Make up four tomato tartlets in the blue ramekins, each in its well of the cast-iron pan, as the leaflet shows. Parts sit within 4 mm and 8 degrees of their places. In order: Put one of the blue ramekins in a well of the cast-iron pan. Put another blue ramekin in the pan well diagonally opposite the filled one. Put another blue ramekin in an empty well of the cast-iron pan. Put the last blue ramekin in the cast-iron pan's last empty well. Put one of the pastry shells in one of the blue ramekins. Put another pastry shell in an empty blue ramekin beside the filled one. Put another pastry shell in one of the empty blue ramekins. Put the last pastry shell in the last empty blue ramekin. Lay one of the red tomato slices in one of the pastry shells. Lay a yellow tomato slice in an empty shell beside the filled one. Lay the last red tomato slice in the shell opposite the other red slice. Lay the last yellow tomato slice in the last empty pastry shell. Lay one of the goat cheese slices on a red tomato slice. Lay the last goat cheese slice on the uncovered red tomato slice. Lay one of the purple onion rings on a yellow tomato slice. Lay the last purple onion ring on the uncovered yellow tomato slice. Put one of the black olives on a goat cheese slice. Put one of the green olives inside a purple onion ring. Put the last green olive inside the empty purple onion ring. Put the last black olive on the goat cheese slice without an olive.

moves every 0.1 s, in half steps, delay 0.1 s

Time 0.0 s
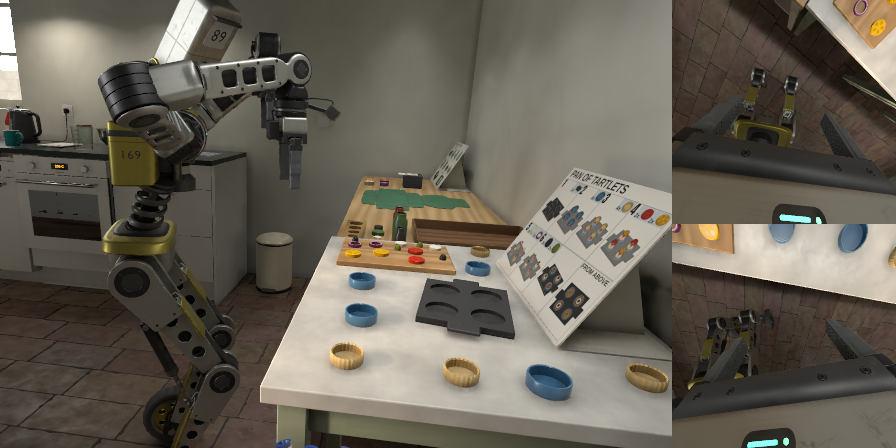C515 R476537466500600500528500404110e420498424 L451514556500600500528500404110e432472624

hold
B500500498
B500500492
B500500484
B500500476
B500500468
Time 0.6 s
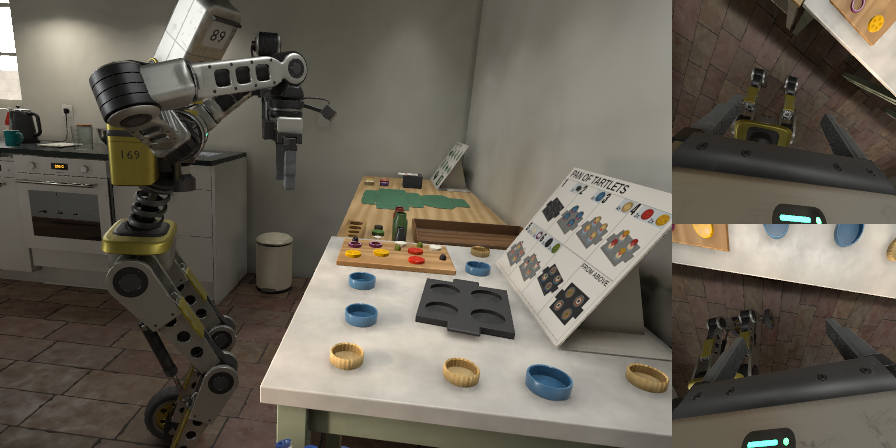C515 R474537463500600500525500403110e417498423 L451514554500600500524500403110e433472623

R498500499 B500500461
B500500454
B500500448
L499500497 B500500442
B500500436
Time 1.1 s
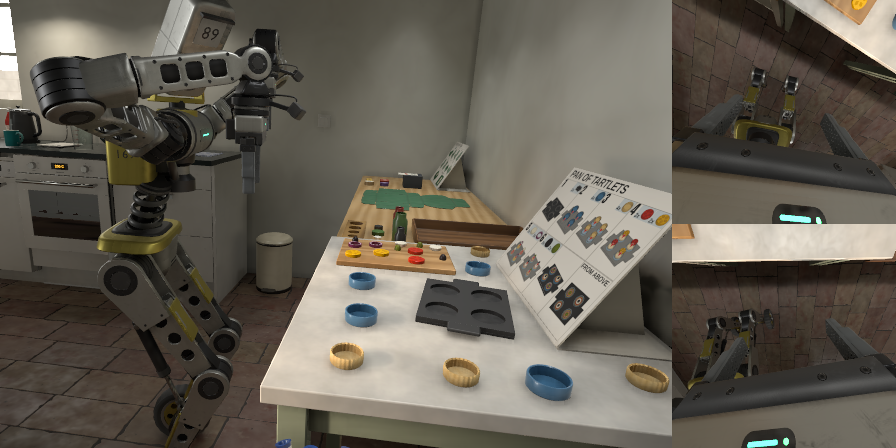C515 R458537448500600500508500400110e397498419 L451514542500600500508500400110e445472614

R498500499 B500500431
L500500500 B500500427
B500500424
B500500421
B500500418
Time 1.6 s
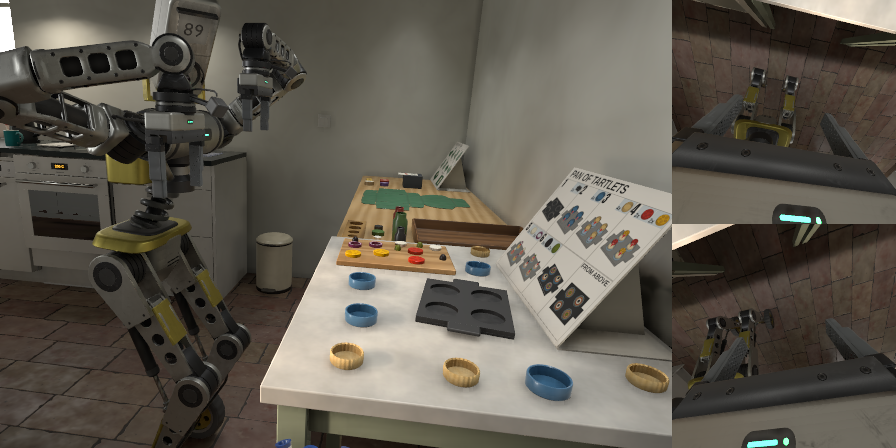C515 R429537431500600500481500402110e363498419 L448514523500600500481500402110e461472595

B500500417
R498500499 B500500417
B500500418
B500500418
B500500420
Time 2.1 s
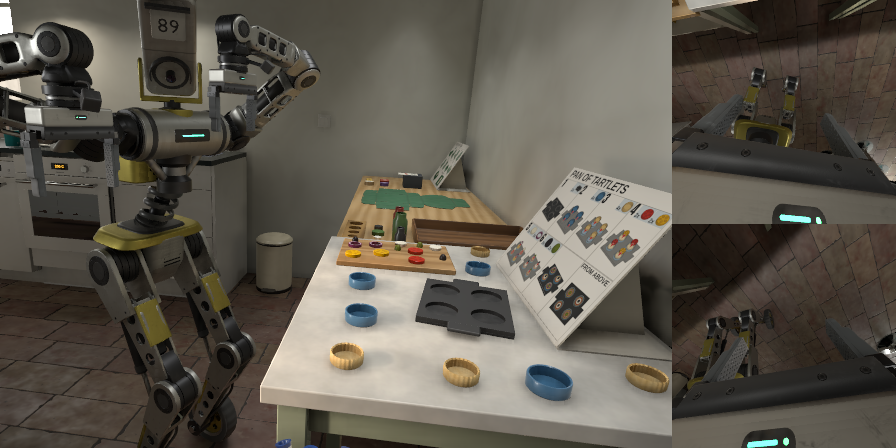C515 R388537421500600500448500414110e318498435 L437514501500600500448500414110e474472562

B500500423
B500500427
B500500430
B500500435
B500500440
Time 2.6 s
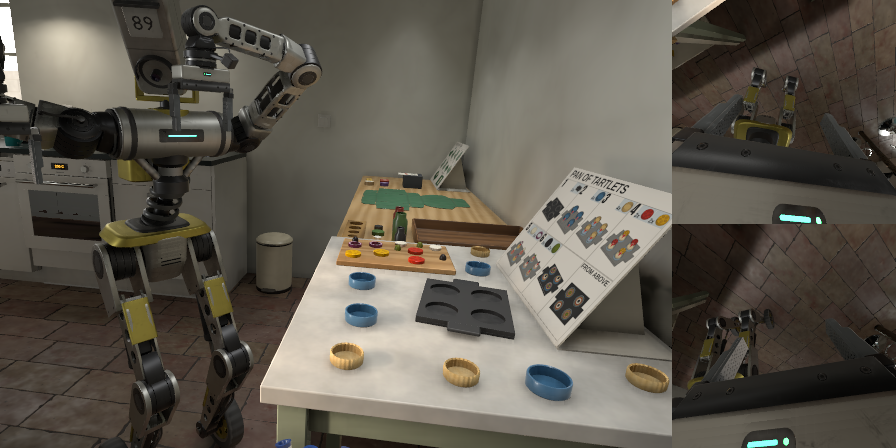C515 R357537424500600500429500430110e295498452 L424514489500600500429500430110e475472541

R503500499 B500500447
B500500453
B500500460
B500500467
L502500501 B500500474
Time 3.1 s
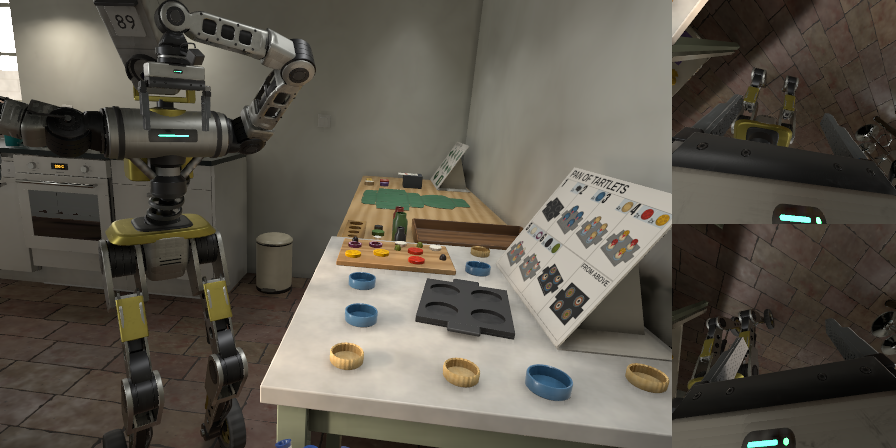C515 R335537430500600500417500444110e279498470 L413514482500600500417500444110e473472522

B500500482
R503500499 B500500490
B502500497
B509500499
B520500498
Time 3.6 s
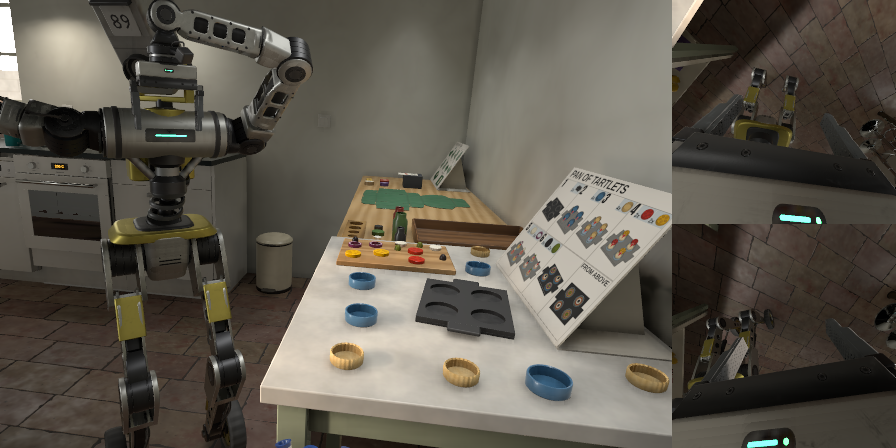C515 R331536432500600500415500448110e275498476 L411513481500600500415500448110e472472517

B531500496
B541500495
B550500494
B557499493
B562499492
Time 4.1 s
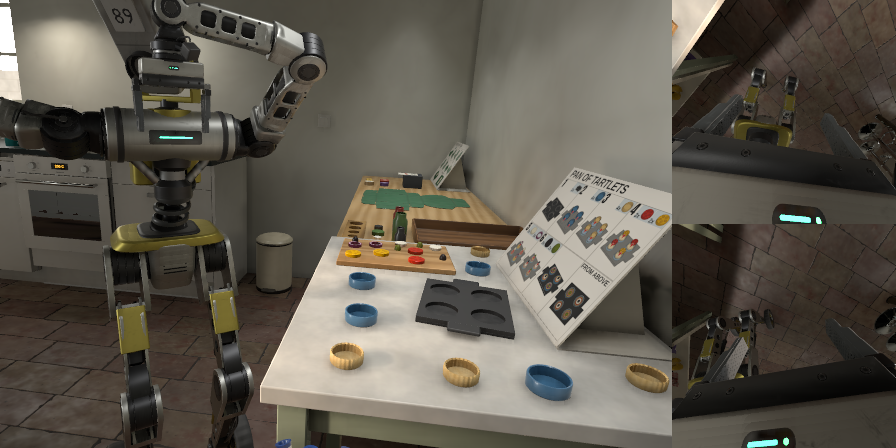C515 R341536412500600500414500450110e286498457 L422513459500600500414500450110e484472494

B565500492
B566500492
B566499492
B564499492
B559500493
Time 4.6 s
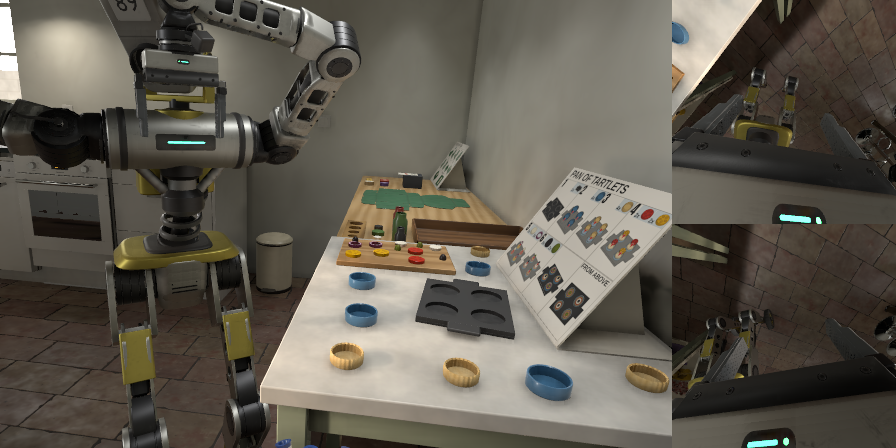C515 R355537382500600500412500452110e302498429 L438514427500600500412500452110e500472460

B553500493
B546500494
B538500495
B528500497
B516500498
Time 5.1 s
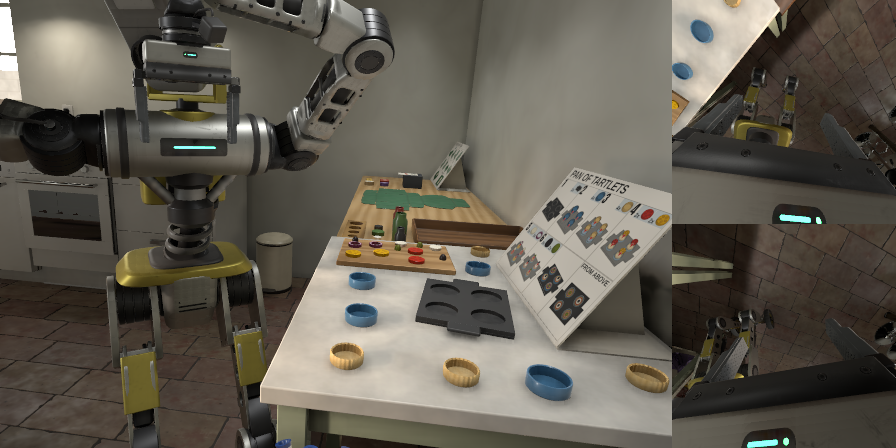C515 R363537364500600500411500454110e311498413 L447514406500600500411500454110e509472440

B506500499
hold
hold
hold
hold
hold
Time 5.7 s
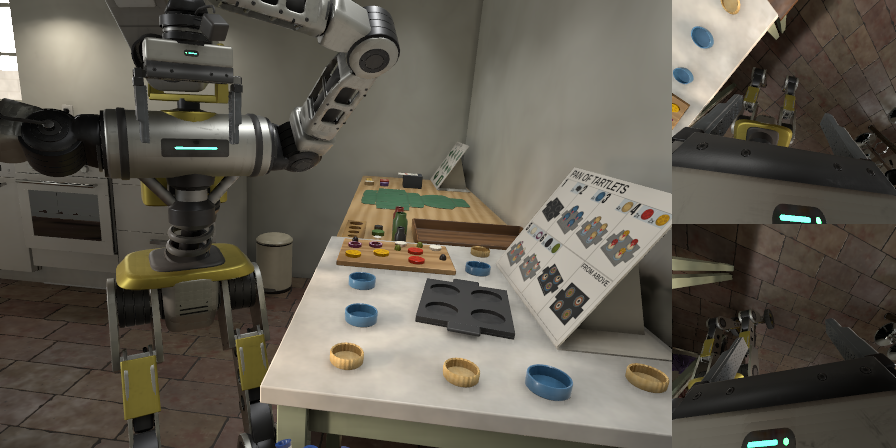C515 R364537362500600500411500454110e312498409 L448514404500600500411500454110e511472436

B501500505
B502500514
B503500524
B504500532
R503500499 B506500540
B507500548
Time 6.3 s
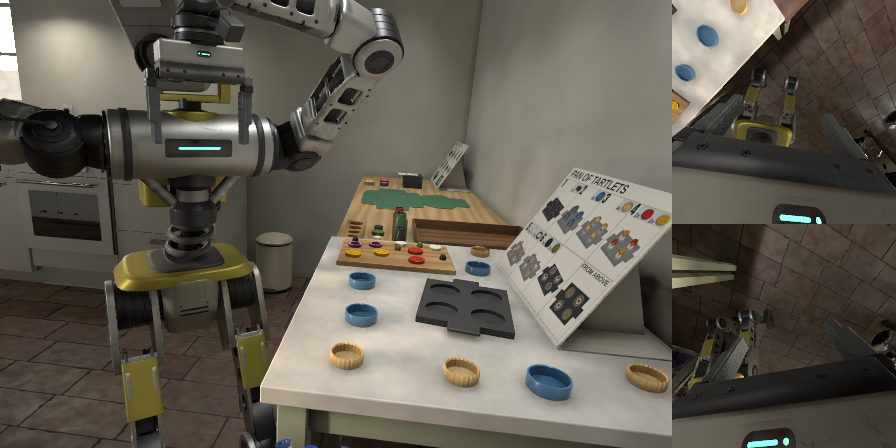C515 R374537356500600500415500447110e320498397 L454514405500600500415500447110e515472443

L503500499 B508501556
L502500501 B509501562
B509501568
R501500498 B510500573
B511500576
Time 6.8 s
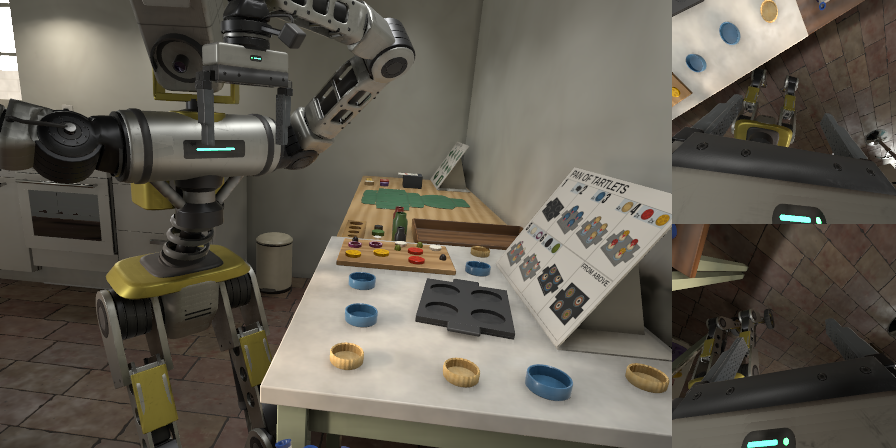C515 R404537344500600500429500429110e343498370 L470514410500600500429500429110e522472462

B511501579
B511501580
B511501581
B511501581
B511501579
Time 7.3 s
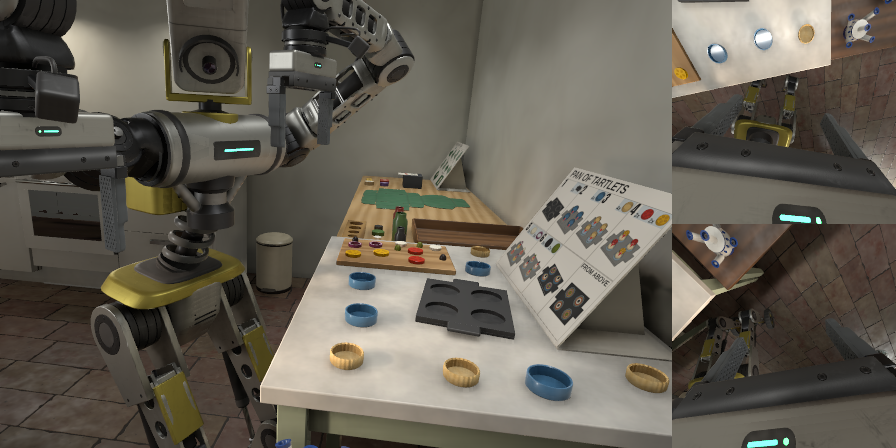C515 R442537339500600500451500413110e373498349 L488514421500600500451500413110e523472482

B511501576
B510501573
B509500569
B509500563
B508500556
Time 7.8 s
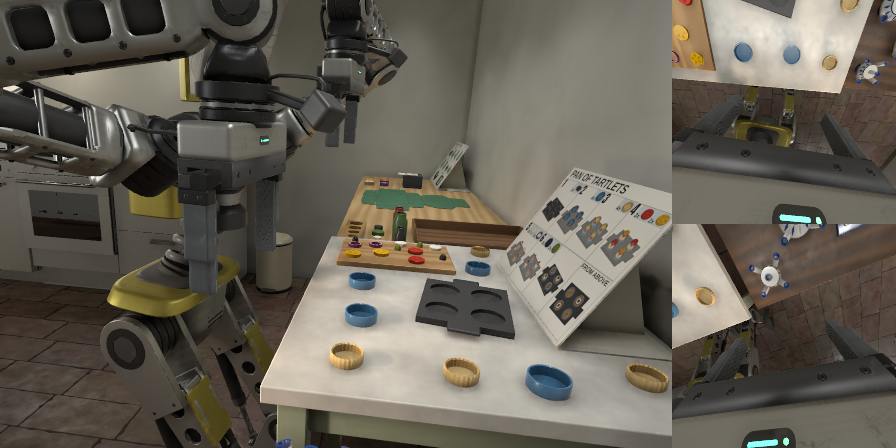C515 R482537345500600500478500403110e412498335 L503514436500600500478500403110e519472505

B507501549
B506501541
B504500533
R498500499 B503500524
B502500515
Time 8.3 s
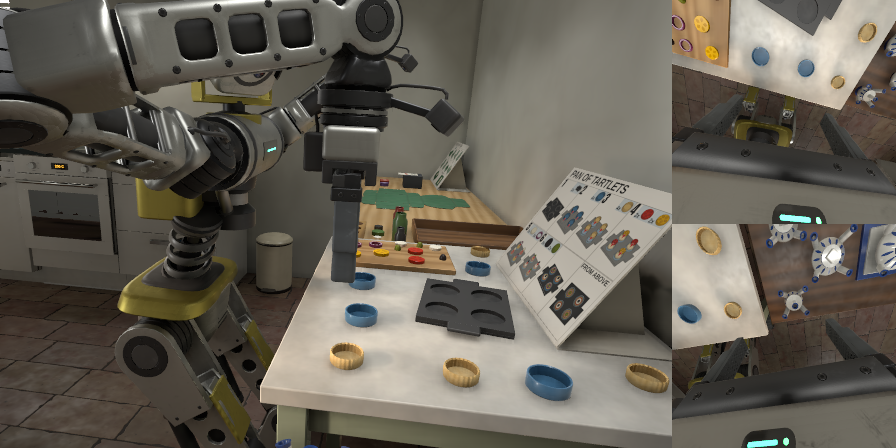C515 R505537354500600500495500400110e438498332 L509514448500600500495500400110e513472519

R498500499
hold
R498500499 L499500497
hold
hold
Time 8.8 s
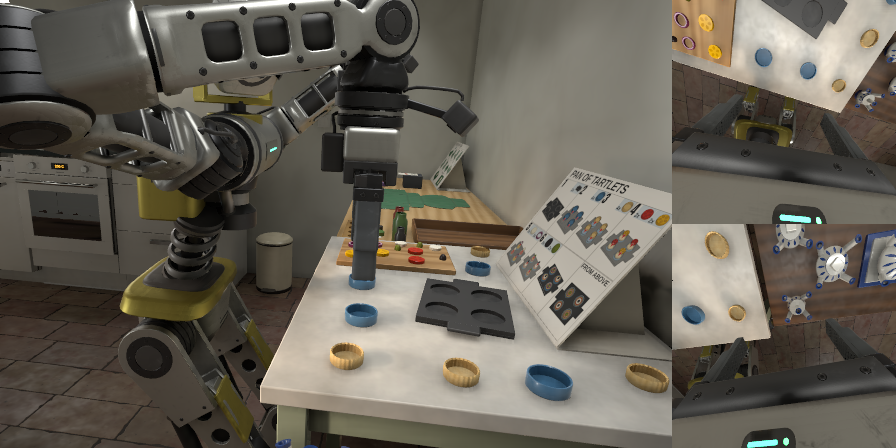C515 R507537356500600500498500400110e441498333 L510514449500600500498500400110e512472520

hold
hold
B503500501
B511500505
B517500508
B514500507
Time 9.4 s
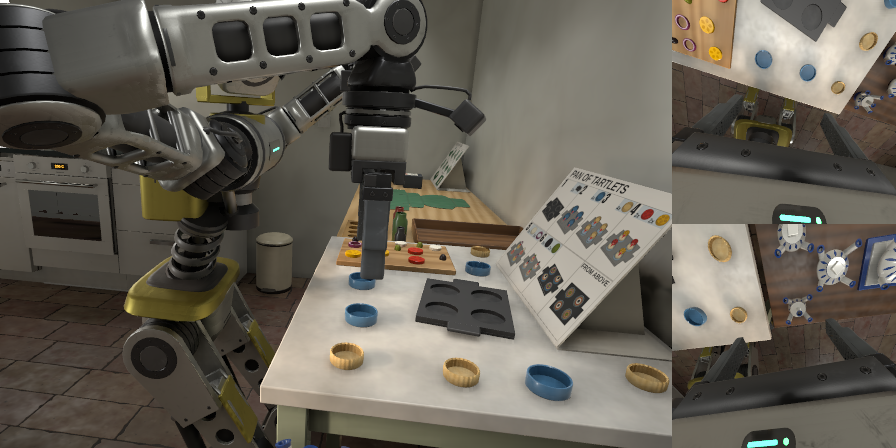C515 R513537356500600500499500400110e446498332 L514514450500600500499500400110e515472521

hold
hold
hold
hold
hold
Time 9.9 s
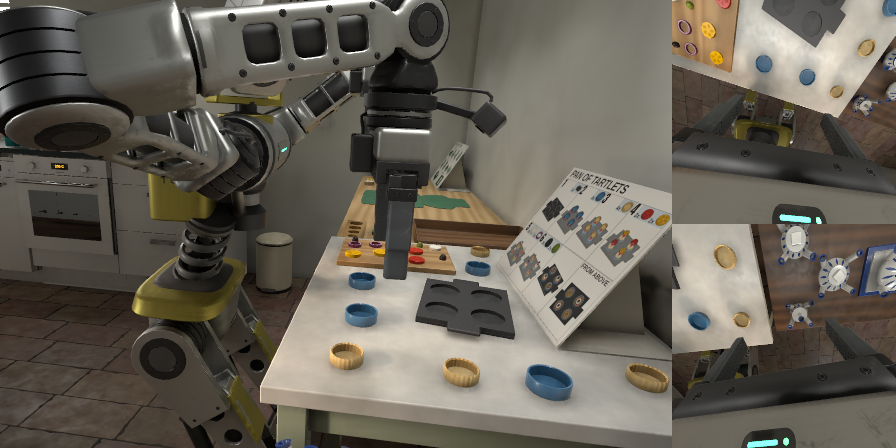C515 R515537357500600500499500400110e448498332 L515514450500600500499500400110e517472521

hold
L498506480500492500463
L500516460500482500500
L499538450500476500500
L499560450500472500500
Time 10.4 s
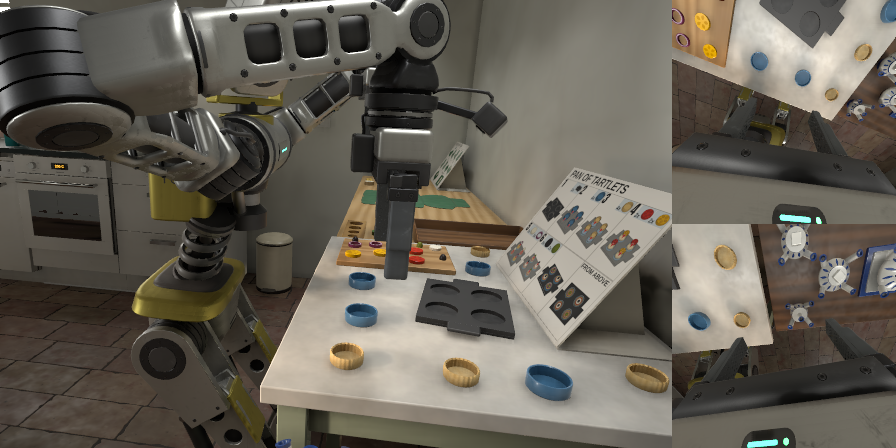C515 R514537357500600500499500400110e448498332 L515516445500600500508500400073e517472517

L500582455500472500500
L500594462500472500500e511518464
L499602471498472499500
L498604477498470499500
L500604481498470499500
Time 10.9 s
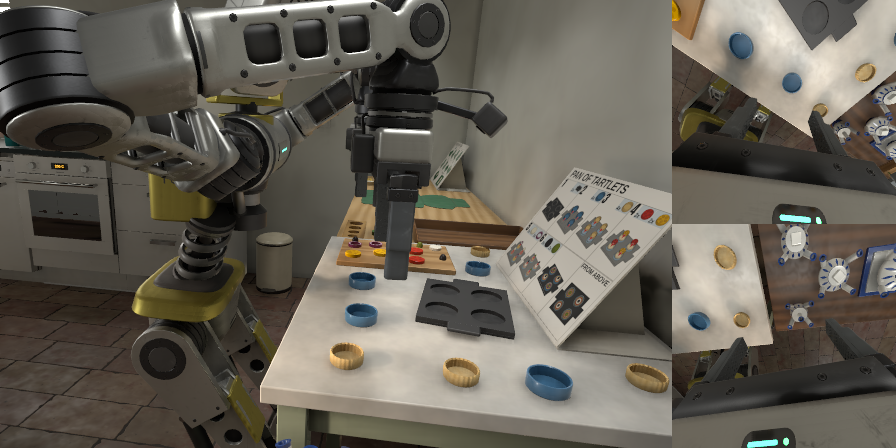C515 R514537357500600500499500400110e449498332 L515540434500600500534500406073e520476506

L499604483500472500500
L499604483500472500500e511532464
L499602483498472499500e509532460
L501594484498472499500e506532461
L500582486500472500500
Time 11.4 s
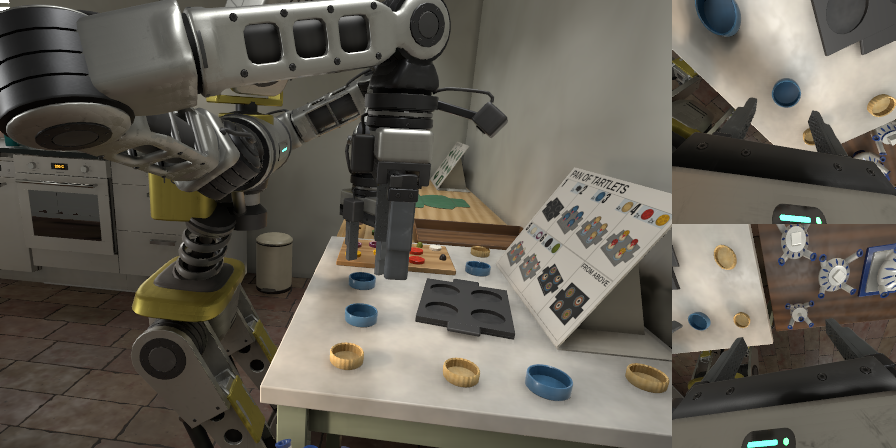C515 R514537357500600500499500400110e448498332 L515569429500600500559500419073e523485497

L499558490500478500500
L500536493498486499500
L500520496
L501510498500498500500
hold
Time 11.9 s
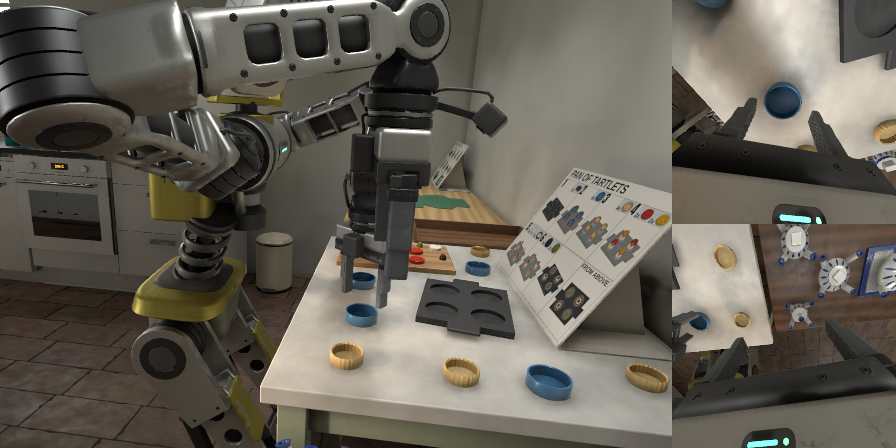C515 R514537357500600500499500400110e448498332 L515581427500600500570500428073e524491490

hold
hold
L499514502
L499528502
L497532501
L499526502e507520500
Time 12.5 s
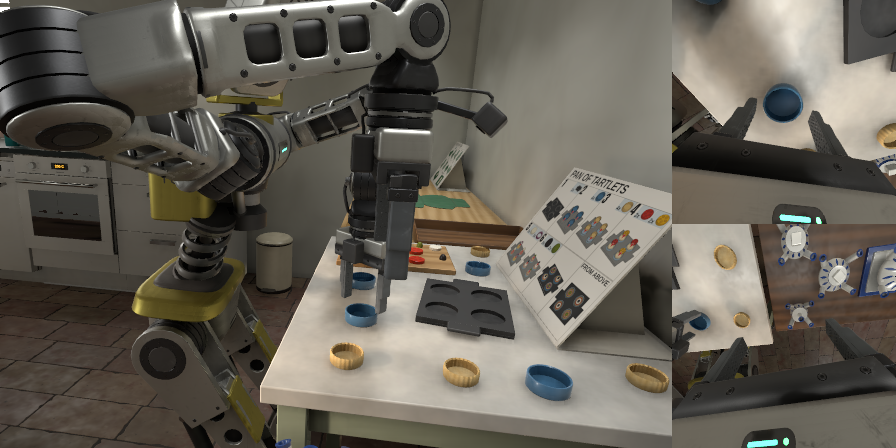C515 R514537357500600500499500400110e448498332 L515585428500600500570500429073e524494489

L500518500e510524504
L500512500e508520505
L500506500
L500502500
hold
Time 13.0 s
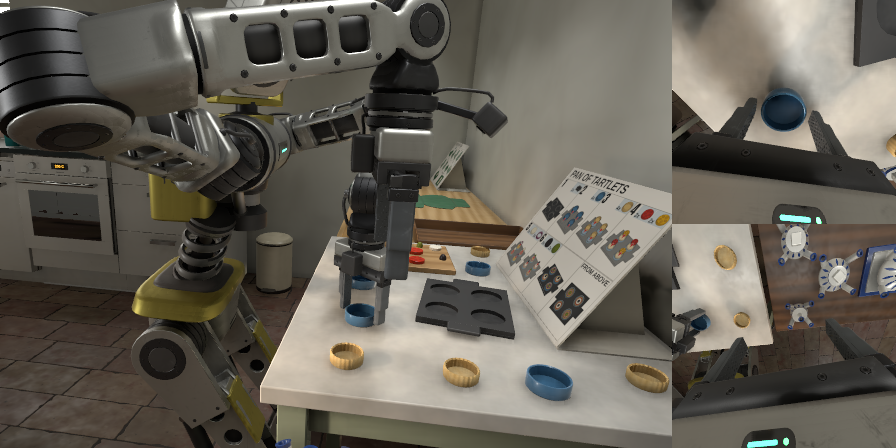C515 R515537357500600500499500400110e449498332 L515589428500600500570500429073e526498489

L500500500500500500483
hold
L500500500
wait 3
L500492500
L500480500
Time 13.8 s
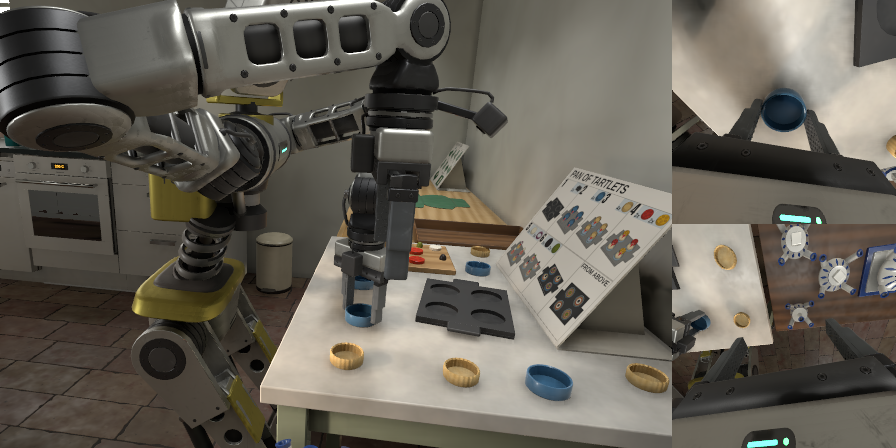C515 R514537357500600500499500400110e449498332 L515589428500600500570500429059e526498489

L506466502
L516458505
L539462510
L564472515
L580484520
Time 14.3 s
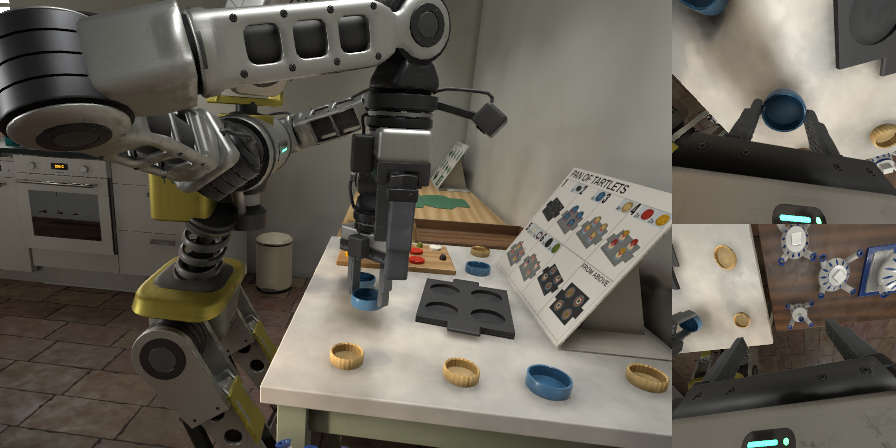C515 R514537357500600500499500400110e449498332 L519580429500600500570500428059e526495493

L585494523
L588504522
L586508521
L580512520
L572514517
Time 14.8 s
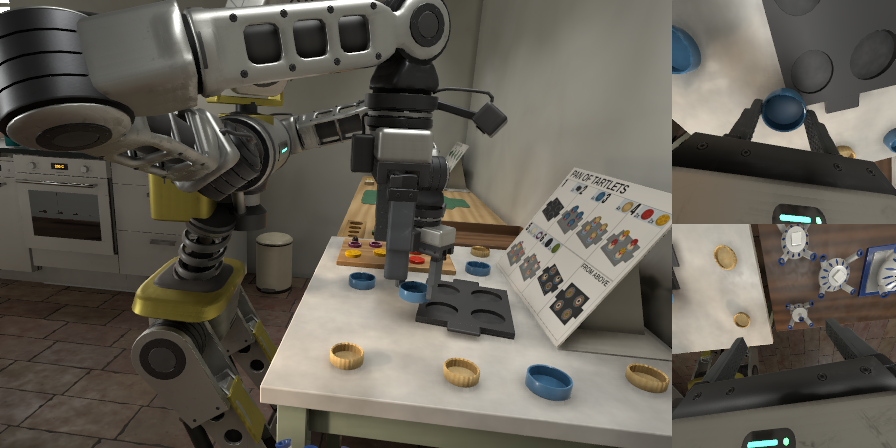C515 R515537357500600500499500400110e448498332 L541579434500600500570500429059e530499501

L554514513
L532510509
L516504505
L508502503
L503500499
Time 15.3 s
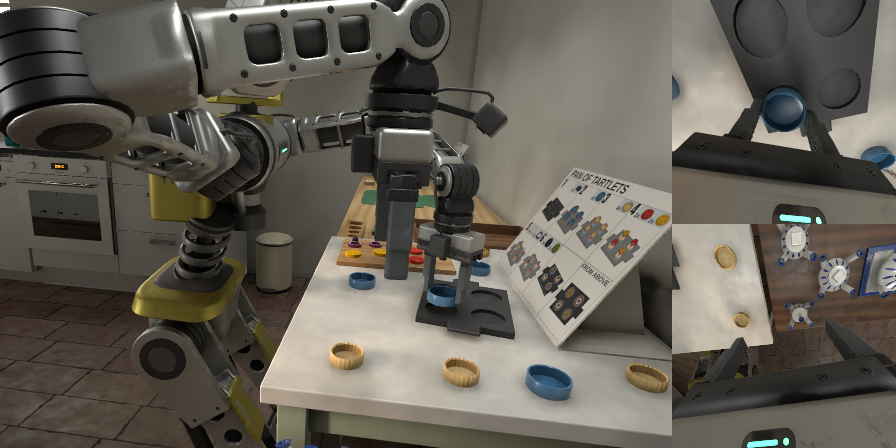C515 R514537357500600500499500400110e449498332 L554582438500600500570500429059e531504502

hold
hold
hold
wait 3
L498510499
L495518497
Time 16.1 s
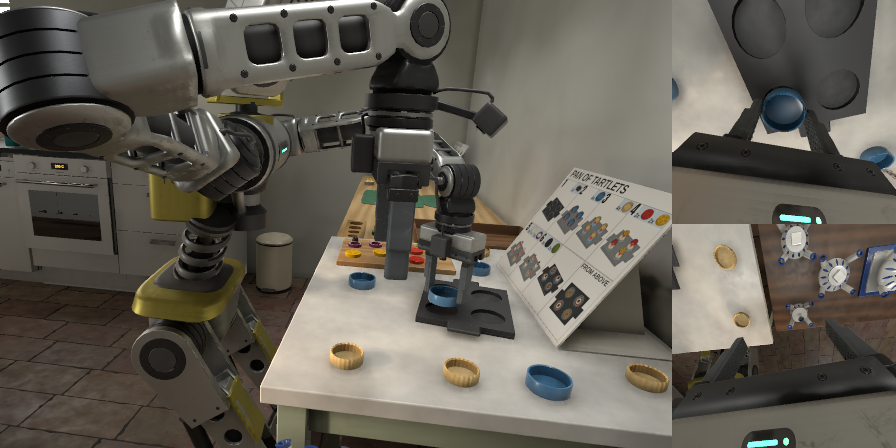C515 R514537357500600500499500400110e449498332 L554582437500600500570500429059e531504502

L494520498
L497516498
L500512500
L500508500
L500506500
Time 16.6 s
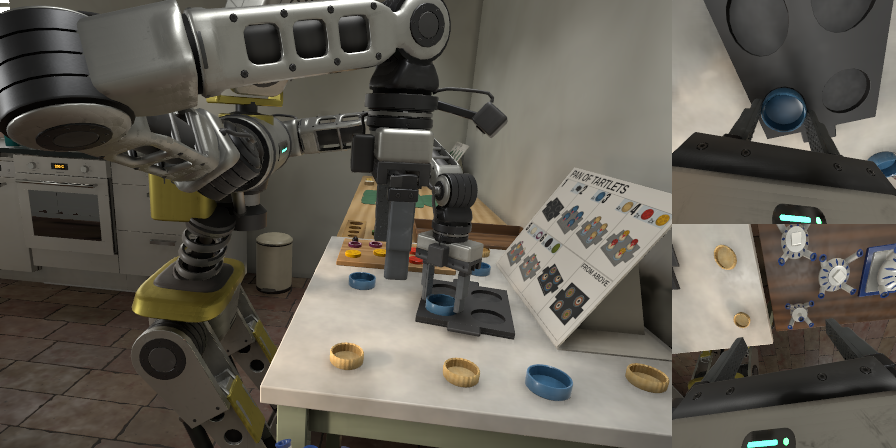C515 R514537357500600500499500400110e449498332 L553587437500600500570500429059e531507501

hold
L500502500
hold
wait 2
L500500500500500500510
L500500500500500500508
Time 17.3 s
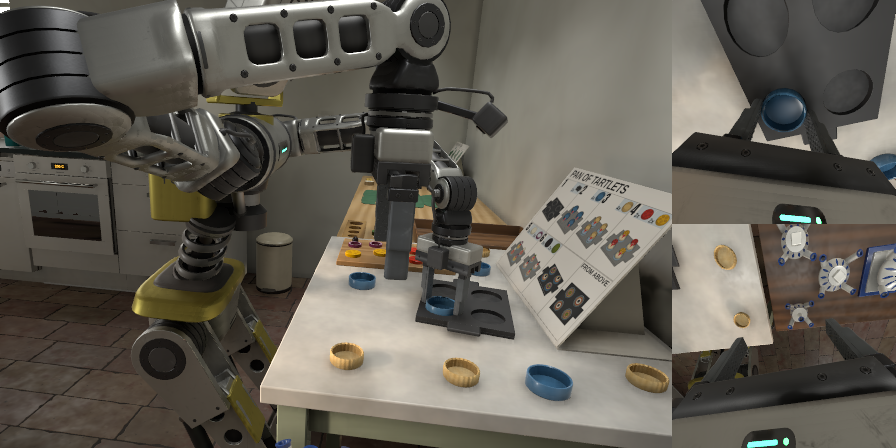C515 R514537357500600500499500400110e449498332 L553587437500600500570500429059e531507501

hold
hold
L500496500
L500486500e497486501
L505478508500502500500e497480508
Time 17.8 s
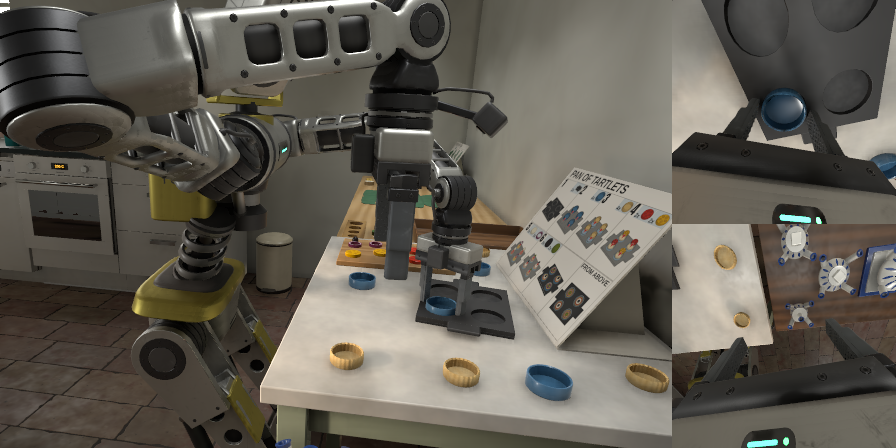C515 R515537357500600500499500400110e449498332 L553587437500600500570500429067e531507501

L510472518500508500500
L521472534500514500506
L534482555500516500500
L545492571500518500500
L552498583500520500500
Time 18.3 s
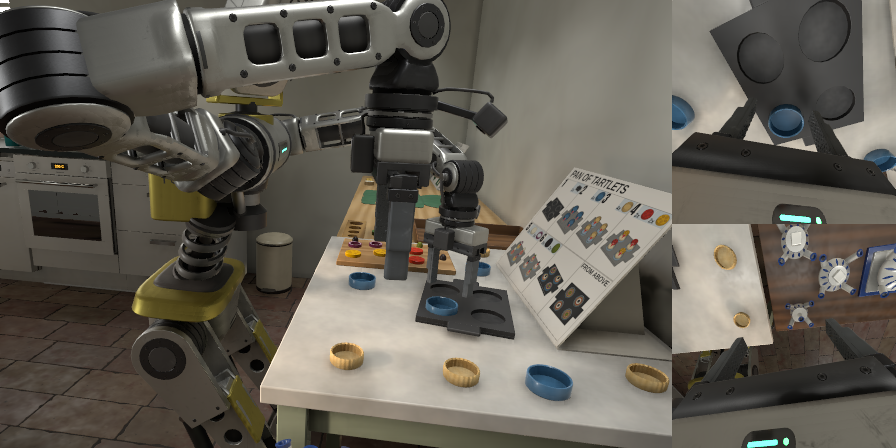C515 R514537357500600500499500400110e448498332 L559581446500600500562500422073e531503508

L555500589500520500500
L555500592500518500500
L555502589500518500500
L555502589500520500500
L556500590502520501500
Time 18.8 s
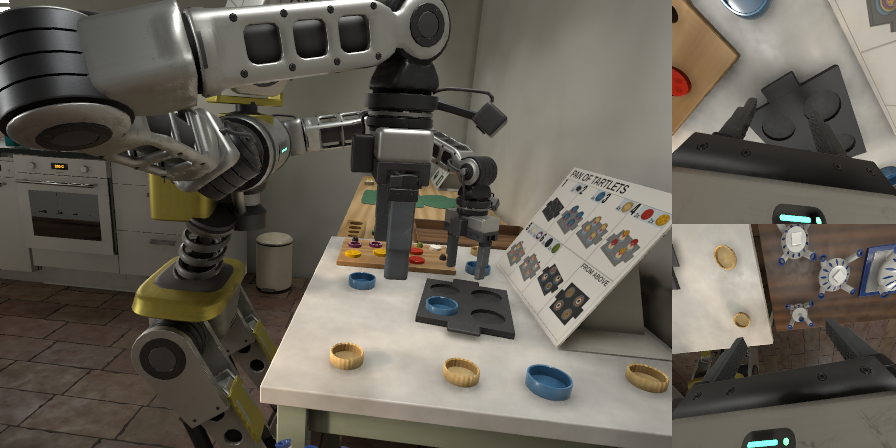C515 R514537357500600500499500400110e448498332 L574581471500600499547499412073e532505525

L556500590502518501500e494508532
L552500585500518500500
L546498577500520500500
L536500563501518498500
L525502542501512498500
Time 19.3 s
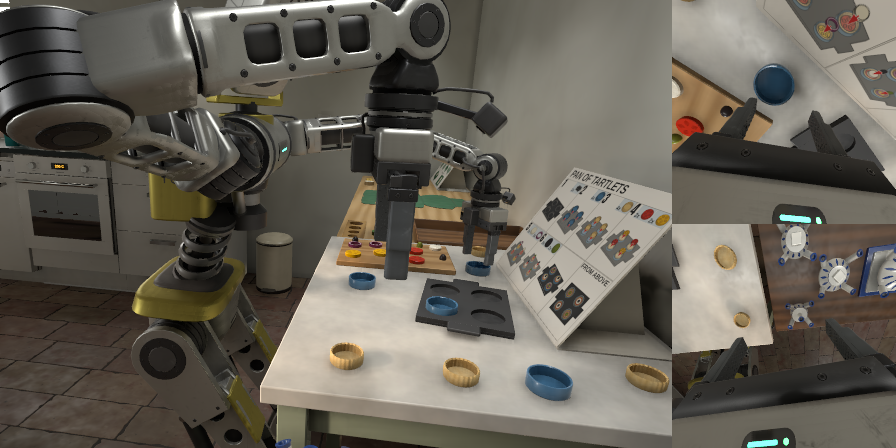C515 R514537357500600500499500400110e448498332 L588581493500600499530500405073e530509533

L517500525500506500500
L509500513500504500500
L504500505
hold
hold
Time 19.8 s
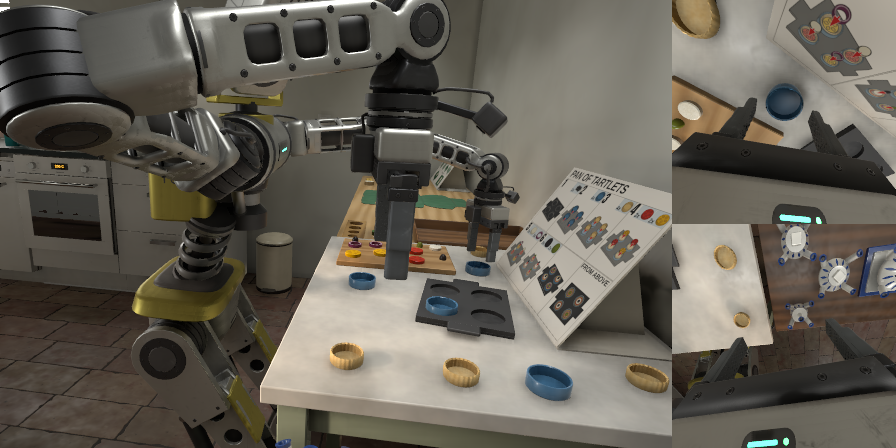C515 R514537357500600500499500400110e448498332 L591581499500600500525500403073e530511535

hold
L498514499
L498528499
L498532499
L498524499
L500518500
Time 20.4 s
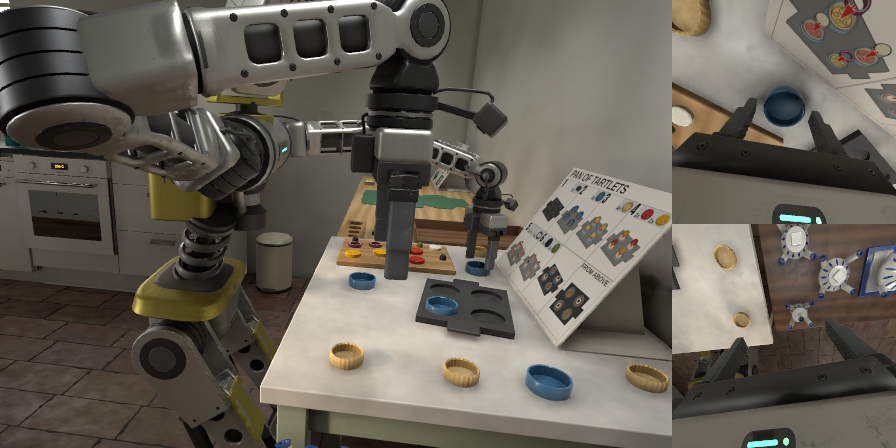C515 R515537357500600500499500400110e448498332 L591587498500600500525500403073e531513534

L499514502
hold
L500502500
L500500500500500500483
hold
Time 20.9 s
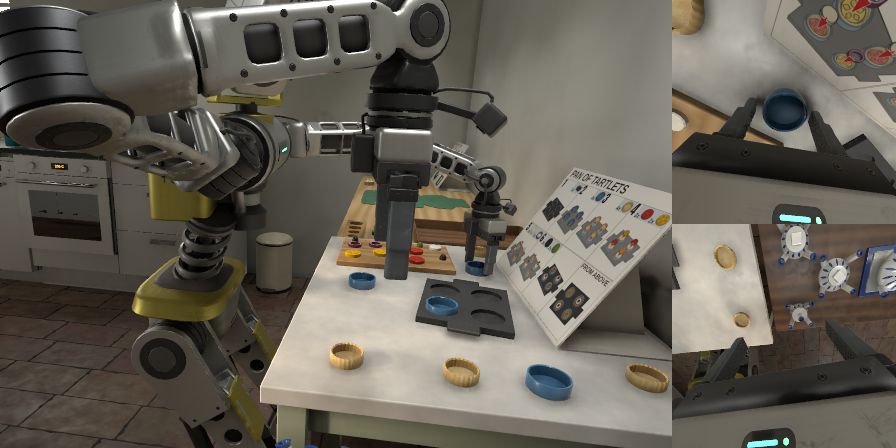C515 R514537357500600500499500400110e448498332 L590589498500600500525500403073e531514534

hold
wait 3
L500490500
L501480498
L500468493
L496460483
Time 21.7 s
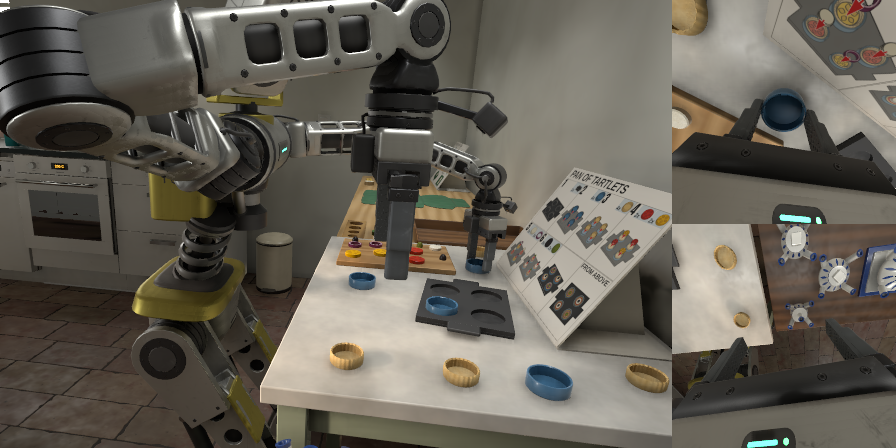C515 R515537357500600500499500400110e448498332 L590586498500600500525500403059e531513535

L491460461
L486468437
L484482414
L479494402e511492438
L478502396e508496432
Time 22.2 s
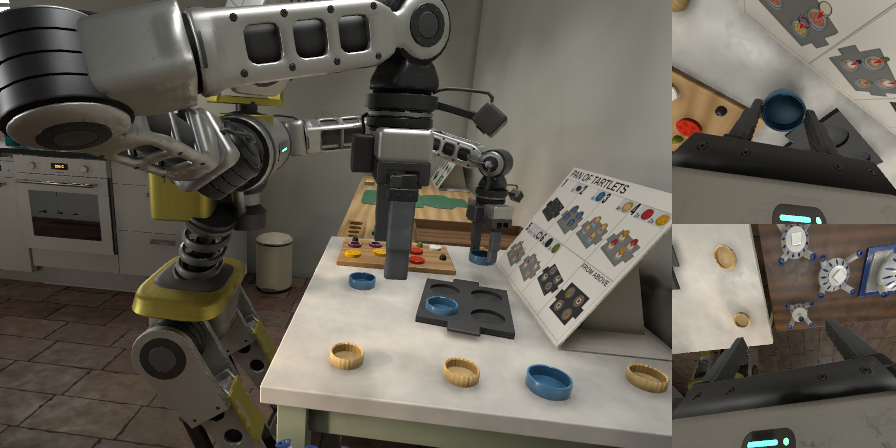C515 R514537357500600500499500400110e448498332 L588578485500600500525500403059e532509528

L479502399
L480506409
L484508424
L489506446
L493504467
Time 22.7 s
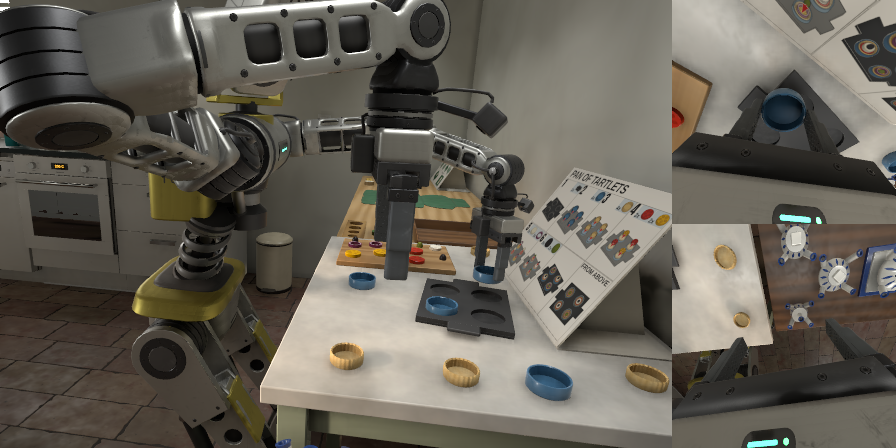C515 R514537357500600500499500400110e448498332 L582579460500600500525500403059e533510510

L496502483
hold
L501500498
hold
hold
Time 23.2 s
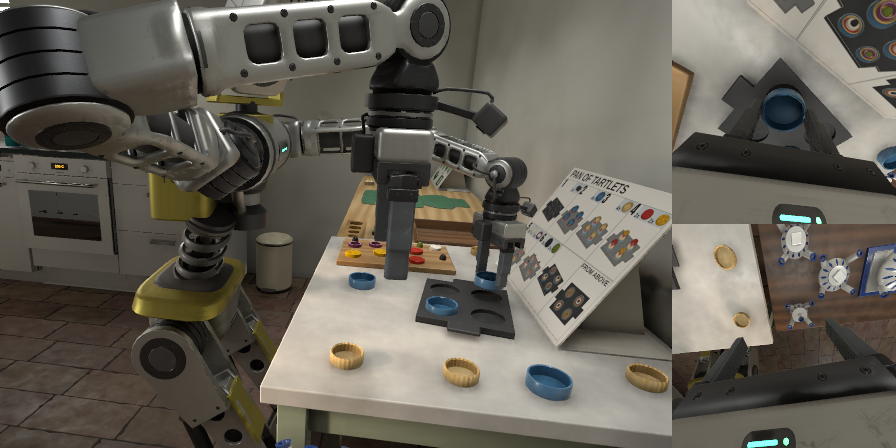C515 R514537357500600500499500400110e448498332 L582580455500600500525500403059e533511506

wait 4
L498514499
L497526498
L496528500
L498522499
L500518500
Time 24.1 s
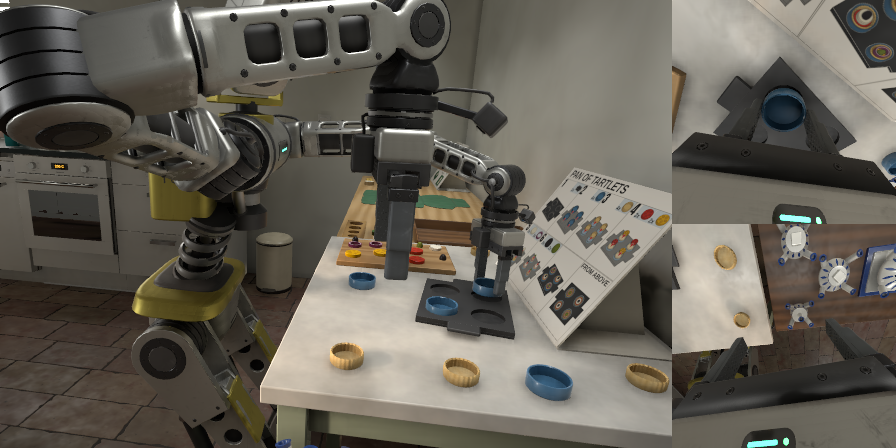C515 R515537357500600500499500400110e448498332 L581584455500600500525500403059e533513506

L500512500
L500508500
L500506500
hold
hold
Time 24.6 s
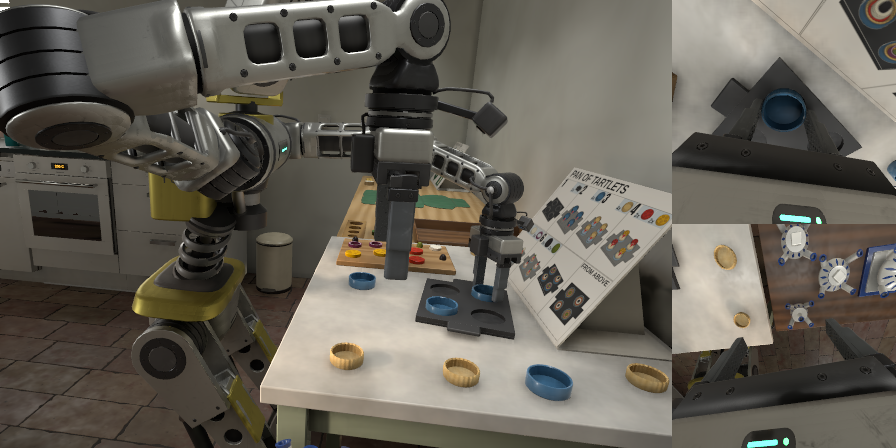C515 R514537357500600500499500400110e448498332 L581587455500600500525500403059e533515506

hold
L500500500500500500508
hold
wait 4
L500496500
L500488500
